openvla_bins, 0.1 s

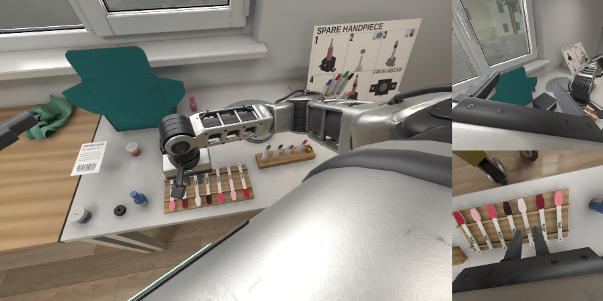R -93 87 506, 0 56 83, -98 17 -11, 23. L -315 -70 222, 41 -71 57, 83 55 9, 110. Base. Head -33 56. Camera 525, 0 -56 -83

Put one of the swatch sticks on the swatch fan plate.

128 128 128 128 128 128 53 128 128 128 128 128 128 255 128 128 128 128 128
